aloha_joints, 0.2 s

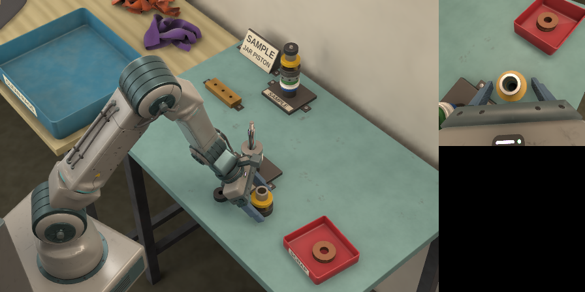R joints 45 33 22 131 -109 35 -37, 445 -281 23, 22 -54 -81, -93 -36 -1, 84. Torso joints 516. Camera -535 -871 1455, 55 40 -73, 55 -83 -4
[0.786, 0.569, 0.390, 2.285, -1.896, 0.616, -0.642, 0.76, 0.516]

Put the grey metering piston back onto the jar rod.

[0.786, 0.570, 0.390, 2.284, -1.895, 0.616, -0.642, 0.40, 0.516]
